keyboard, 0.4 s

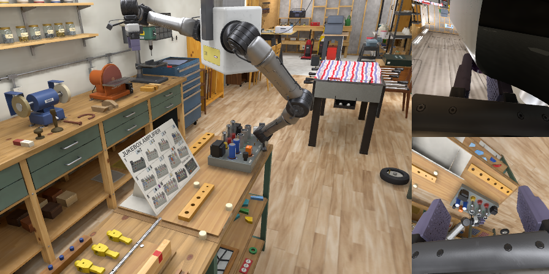R -346 180 1490, 0 100 0, -36 0 93, 94. L 310 687 1635, 15 26 95, -99 0 16, 23. Base. Camera 808, -1 41 91, 100 2 0

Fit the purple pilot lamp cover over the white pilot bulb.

L> f11 x23
